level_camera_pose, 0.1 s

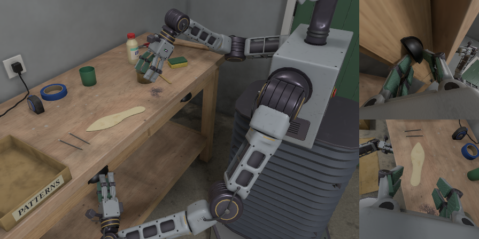R -136 521 1019, -55 78 -30, -48 0 88, 80. L -281 817 726, -24 -37 90, 41 -88 -25, 42. Camera 845, 0 59 80, 100 0 0
R466630505445578470452500588080 L430704432476463590541412475042

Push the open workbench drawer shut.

R466630505445578470452500588081 L429704431475463590541412476041
